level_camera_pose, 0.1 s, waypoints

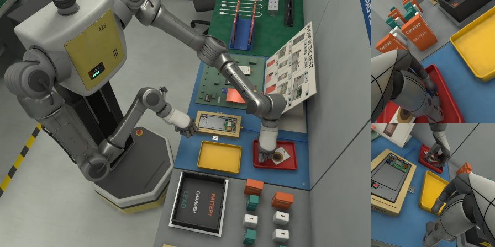R -52 985 629, 10 99 -4, 91 -11 -40, 9, tips 17 33 122, 18 69 123, 7 47 80, -11 43 71. L 250 1050 552, 0 100 0, 13 0 99, 5, tips 17 -35 123, 18 -67 124, 7 -47 79, -11 -43 71. Base. Camera 1860, -5 82 57, 100 6 0
R487746407510599496591489460009t500500500i500500500m500500500r500500500 L563763388500600500513500599005t500500500i500500500m500500500r500500500 B500500500

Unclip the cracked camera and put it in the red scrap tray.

R487746407510599496591489460008 L562763388500600500513500599005m500500502
